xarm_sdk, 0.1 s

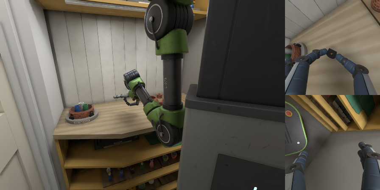R 310 -108 738, 45 8 -89, 89 -4 45, 126, tips 0 -75 146, 12 74 147, -12 74 147. L 323 513 906, 32 61 -72, 40 -78 -48, 61, tips 0 17 146, 12 -21 148, -12 -101 130. Base. Camera -397 110 1239, 87 37 -32, 39 -92 0
right.set_servo_cartesian([309.9, -107.9, 737.6, 153.4, -5.4, 90.1])
right.set_gripper_position(850)
right.move_thumb(0.0, -74.9, 145.6)
right.move_index(11.5, 73.7, 146.7)
right.move_middle(-11.5, 73.7, 146.7)
left.set_servo_cartesian([323.4, 512.5, 905.6, -146.1, -29.6, 8.6])
left.set_gripper_position(409)
left.move_thumb(0.0, 16.7, 145.9)
left.move_index(11.5, -21.4, 147.7)
left.move_middle(-11.5, -100.6, 130.2)
base.move(0.0, 0.0, 0.0)

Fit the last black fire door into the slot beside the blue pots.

right.move_index(11.5, 73.6, 146.8)
right.move_middle(-11.5, 73.6, 146.8)
left.set_servo_cartesian([293.4, 559.4, 905.7, -129.7, -21.9, -19.1])
left.set_gripper_position(309)
left.move_thumb(0.0, 14.9, 145.4)
left.move_index(11.5, -18.5, 146.7)
left.move_middle(-11.5, -100.7, 130.2)
